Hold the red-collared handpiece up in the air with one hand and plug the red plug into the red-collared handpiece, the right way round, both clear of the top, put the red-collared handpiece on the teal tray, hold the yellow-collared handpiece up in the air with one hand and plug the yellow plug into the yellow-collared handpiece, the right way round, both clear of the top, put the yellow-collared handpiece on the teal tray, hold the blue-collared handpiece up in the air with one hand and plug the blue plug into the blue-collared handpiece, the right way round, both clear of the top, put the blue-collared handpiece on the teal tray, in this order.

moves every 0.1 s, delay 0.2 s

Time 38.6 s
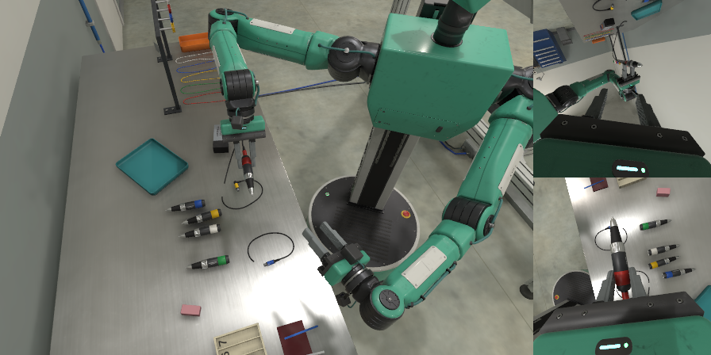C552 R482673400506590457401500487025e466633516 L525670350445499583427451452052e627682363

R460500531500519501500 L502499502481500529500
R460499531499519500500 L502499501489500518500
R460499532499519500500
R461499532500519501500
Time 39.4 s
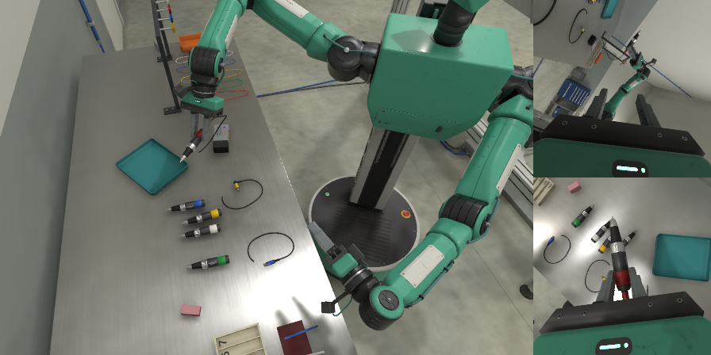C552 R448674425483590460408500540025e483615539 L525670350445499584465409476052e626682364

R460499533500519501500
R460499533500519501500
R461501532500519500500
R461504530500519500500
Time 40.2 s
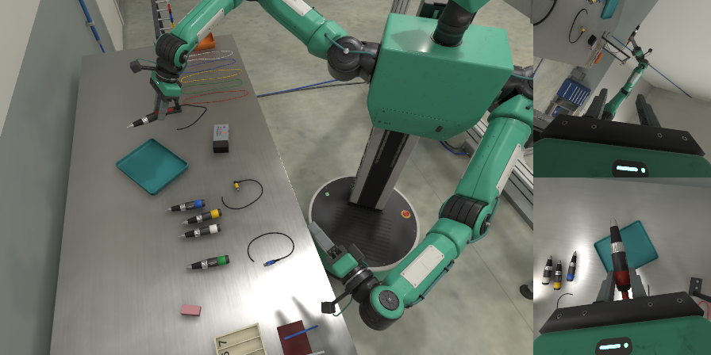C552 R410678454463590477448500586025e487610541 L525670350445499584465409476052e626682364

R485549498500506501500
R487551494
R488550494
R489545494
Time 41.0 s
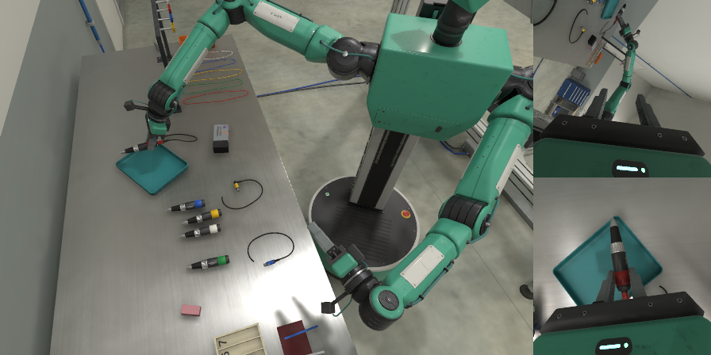C552 R394716455459590485465500594025e473623526 L525670350445499584465410476052e626682364

hold
hold
hold
R501497500
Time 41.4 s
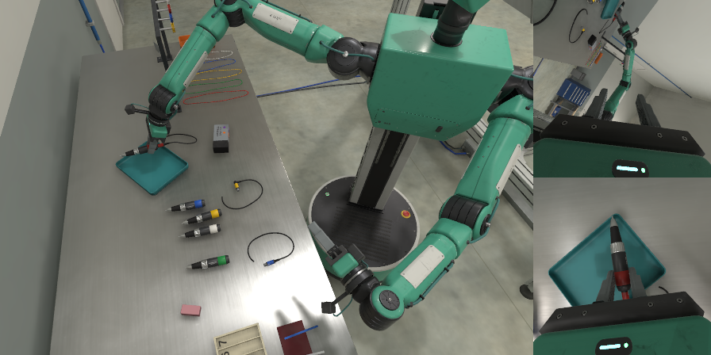C552 R394717455459590485465500594025e472623525 L526670350445499584465409476052e626682364

hold
R501497500
hold
hold
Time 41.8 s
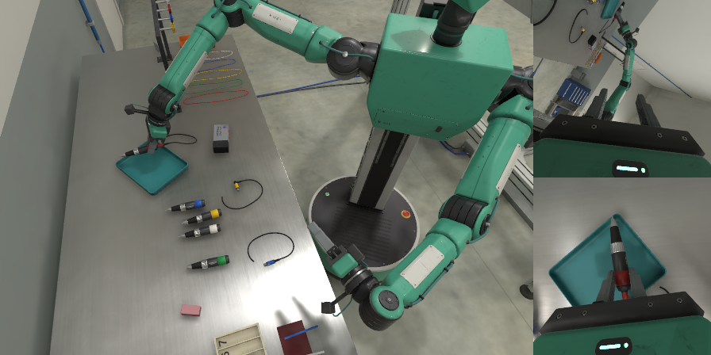C552 R394717454459590485465500594025e472623525 L525670350445499584465409476052e626682364

R501499500
R495506501
R490513501
R491518500
R497518500
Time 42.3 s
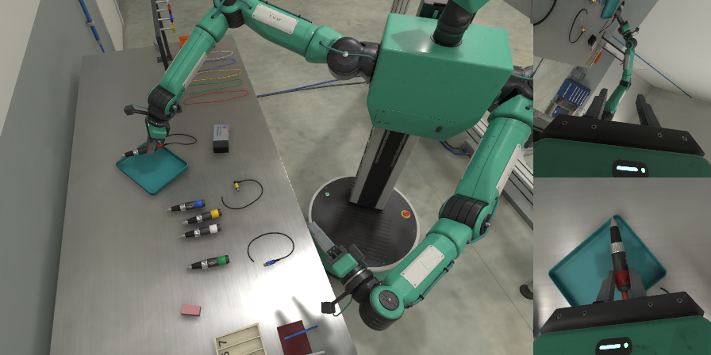C552 R393718454459590485465500594025e471624524 L525670350445499584465409476052e626682364

R501513501
R502507502
R501502501
hold
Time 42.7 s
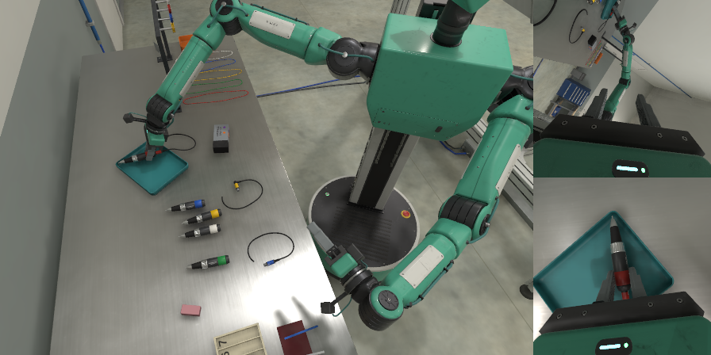C552 R390727454459590485465500594025e469628521 L525670350445499584465409476052e626682364

hold
R501499501499499501500
hold
hold
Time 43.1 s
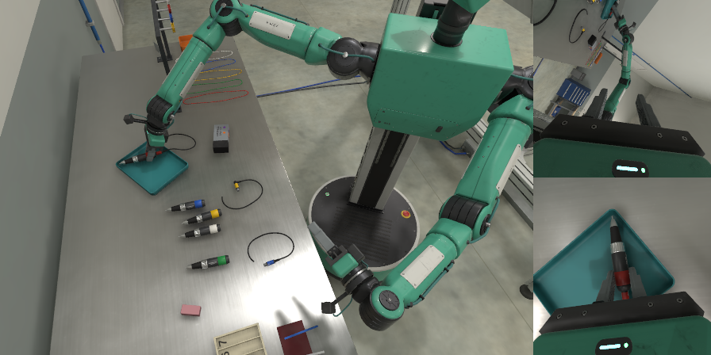C552 R390727454459590485465500594025e469629520 L525670350445499584465409476052e626682364

R501499500500500501510
R501499500500500501509
hold
hold
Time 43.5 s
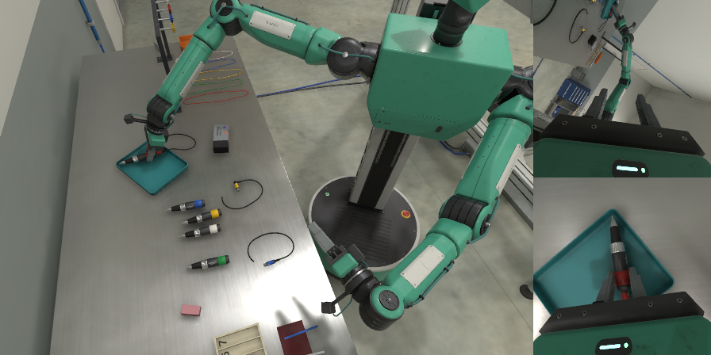C552 R390727454459590484464500593029e469628521 L525670350445499584465409476052e626682364

R502496502
R508484503
R515471504e509489515
R524463500
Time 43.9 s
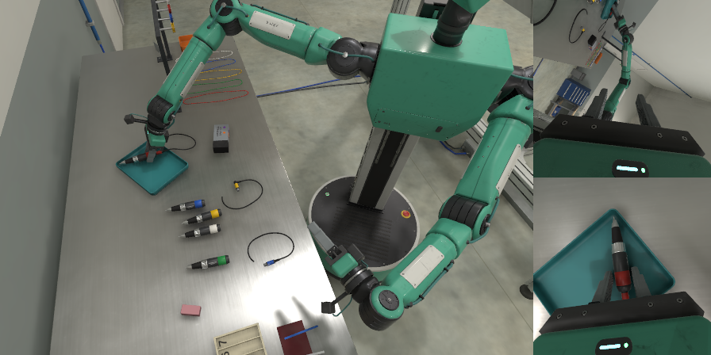C552 R390727454459590484464500593034e469628521 L525670350445499584465409476052e626682364

R531464494500501499500
R536475482
R538487472
R538495466
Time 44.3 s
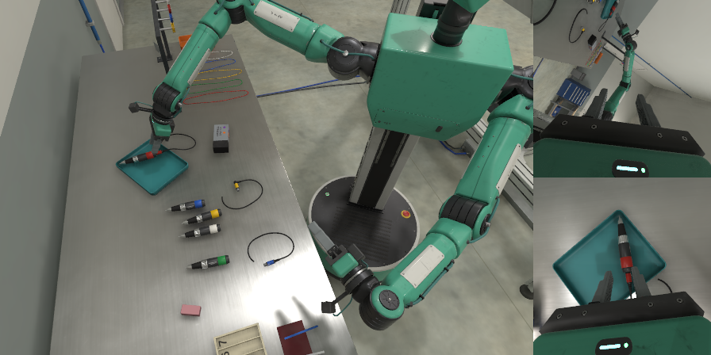C552 R399714454459590485465500594034e474621528 L526670350445499584465409476052e626682364

R538497465500500499500
R539498464
R538498465
R538499465500500499500
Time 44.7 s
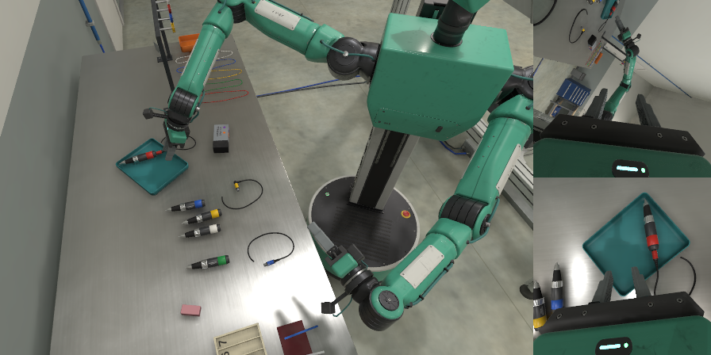C552 R415710440459590485465500594034e473621526 L525670350445499584465409476052e626682364

R538499465500501499500
R538499464
R538499465
R538499465500500499500
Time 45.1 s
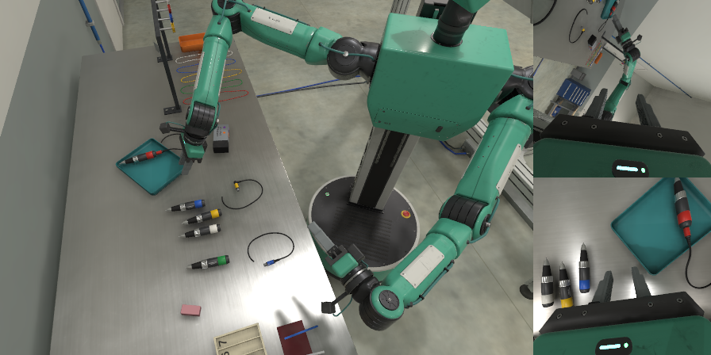C552 R431710424460591485466500594034e468628520 L525670350445499584465409476052e626682364

R537498465
R538499465
R537501466500501500500
R531506471
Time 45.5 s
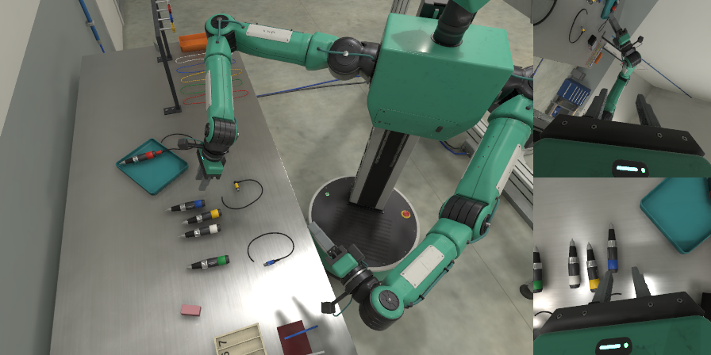C552 R447710409461591486466500594034e463640508 L525670350445499584465409476052e626682364

R524511479
R513508489
R505502497500500499500
hold
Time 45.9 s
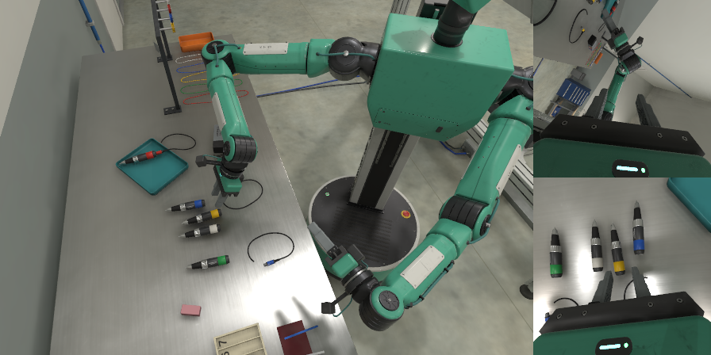C552 R459712397461591486467500594034e460653494 L525670350445499584465409476052e626682364

hold
hold
hold
hold
R501499502
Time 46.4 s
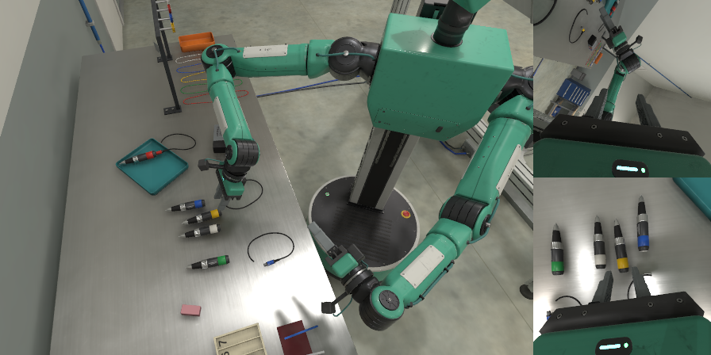C552 R461714395462591486467500594034e460654493 L525670350445499584465409476052e626682364

hold
hold
hold
R497511499e500502495
R492523497500500501500e500506493
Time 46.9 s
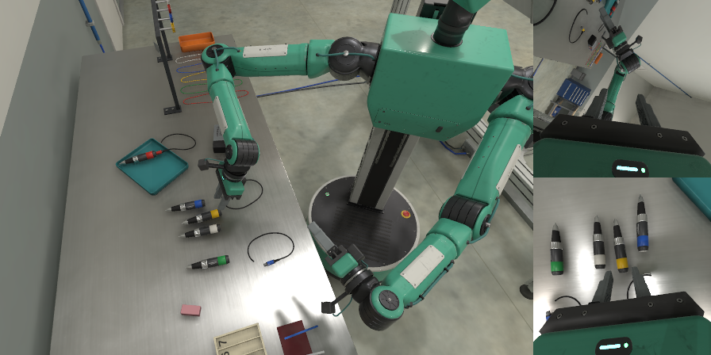C552 R461714395462591486467500594034e460654493 L525670350445499584465409476052e626682364

R489528495e500509492
R490527496
R492519497
R496511499
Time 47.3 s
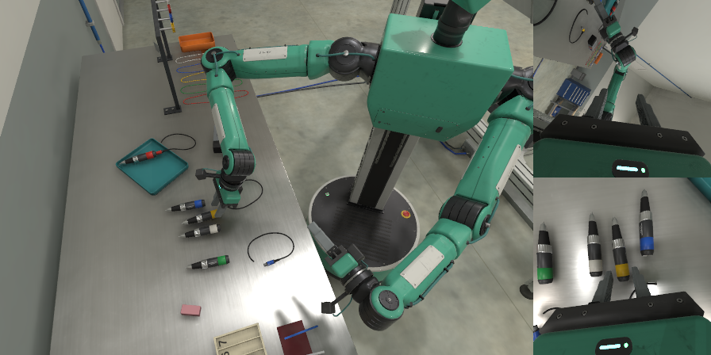C552 R457724393461591487467500594034e460656492 L525670350445499584465410476052e626683364

R499504500
hold
hold
R501498501500501500466
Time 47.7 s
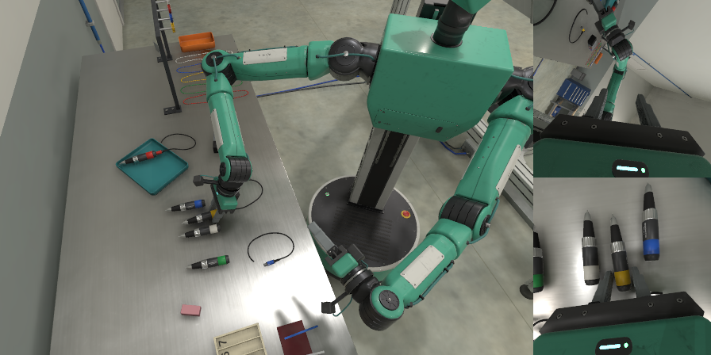C552 R455729393461591486467500594034e461658490 L525670350445499584465409476052e626683364

hold
hold
hold
R501496500
R503483501
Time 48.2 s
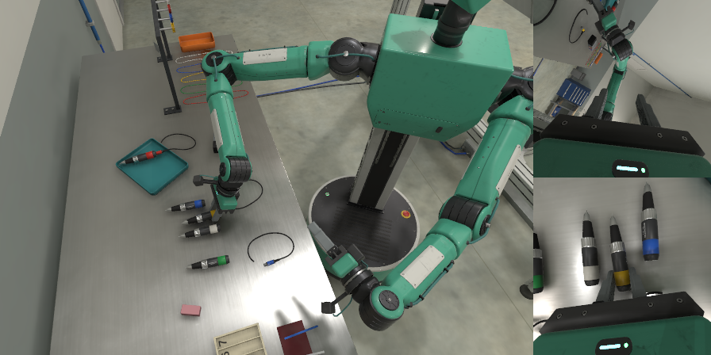C552 R455729393461591487468500595025e461658490 L525670350445499584465409476052e626683364

R505468502500498501500
R507464502500493501500
R508468501500487500500 L501499504
R508472501500483500500 L493500512499502500500
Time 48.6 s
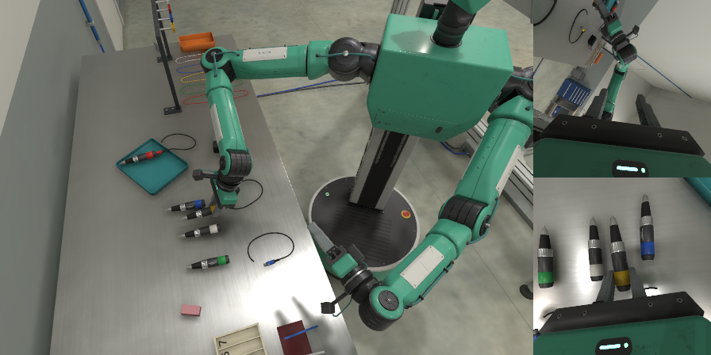C552 R456720393461591486465500594025e460656491 L525670350445499584465409476052e626683364

R508474500500482500500 L485501522499504500500
R509475500500482501500 L482501527499505500500
R512475500500481501500 L484502525500505500500
R515475500500481500500 L491501516500503500500
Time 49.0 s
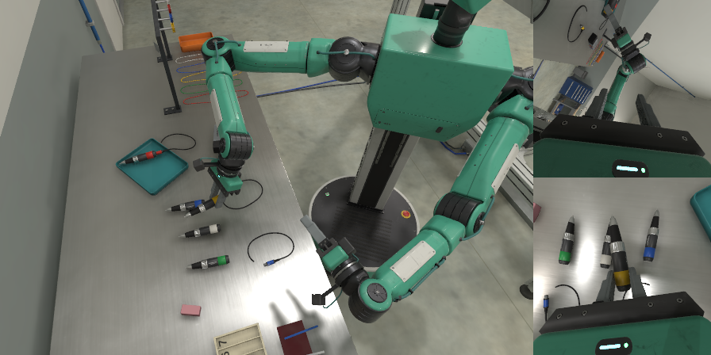C552 R459709393466591477443500582025e461650497 L521671356449500586464409478052e623682366

R516477500499482500500
R518478500499482500500
R519479501500482500500
R519480501500482500500
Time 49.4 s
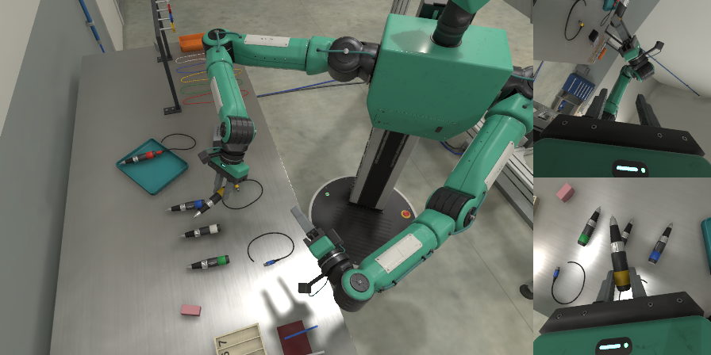C552 R465699393474591468422500563025e461646502 L517672362452500588463409480052e618680369

R520481501500482500500
R522482501500482500500
R523483501500482500500
R523483501500482500500
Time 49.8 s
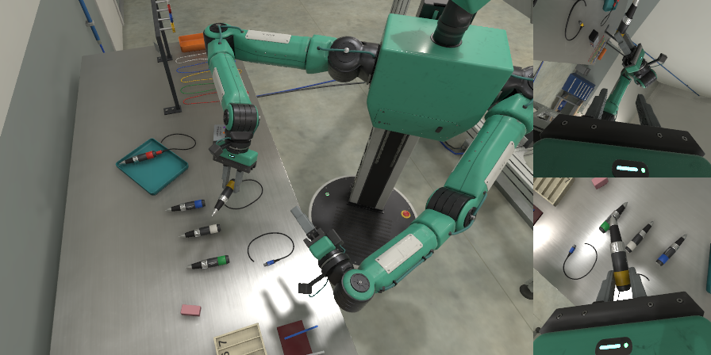C552 R472692393482591463409500542025e462643505 L517672362452500588463409480052e618680369

R523483501499482500500
R523483502499482500500
R523484502500481500500
R523483501500481500500
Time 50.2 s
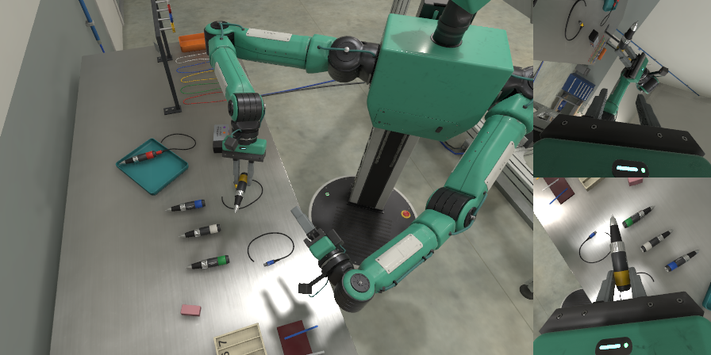C552 R483684393495591459401500513025e462641506 L517672361452500588463409480052e618680369

R523484500500482500500
R524485498500482500500
R524486495500482500500
R522488491500482500500
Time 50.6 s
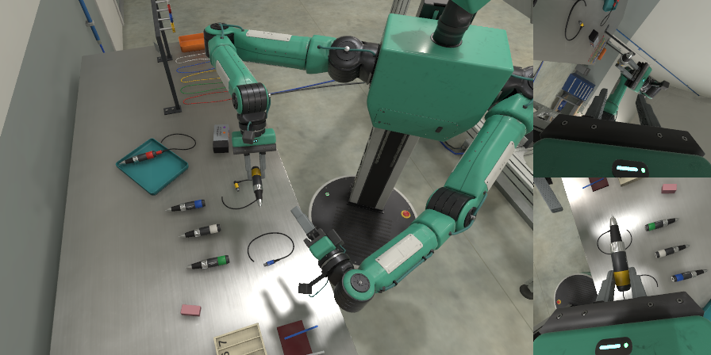C552 R491679393505591459401500488025e462642504 L517672361452500588463409480052e618680369

R520491487500483500500e495511473
R518494483499485500500
R515496483499489500500
R510498490500494500500
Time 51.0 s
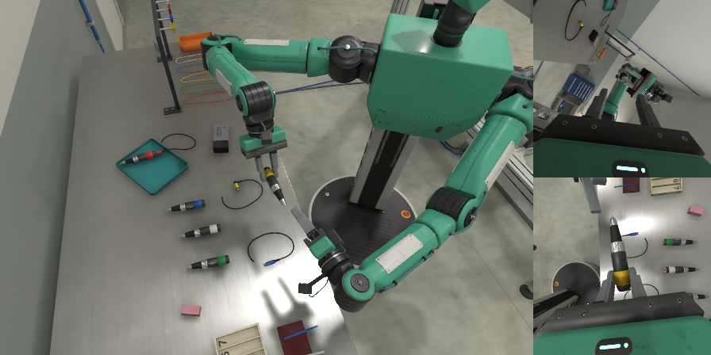C552 R501674388517591462409500459025e460647495 L517672361452500588463409480052e618680369

hold
hold
hold
L495498511e499496499
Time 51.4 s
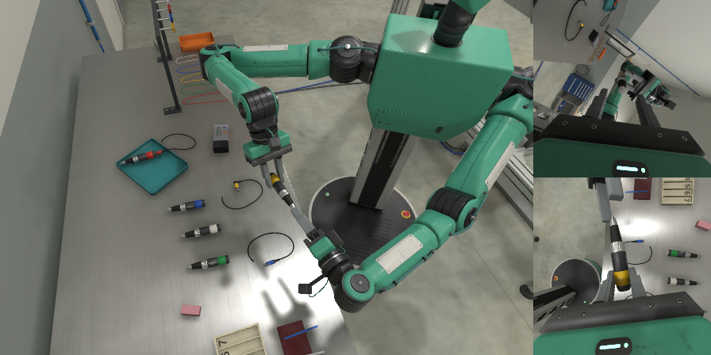C552 R504674384520591464412500452025e459650487 L517672361452500588463409480052e618680369

L488499522e498500502
L484499531
L483499535499499500500
L485499530
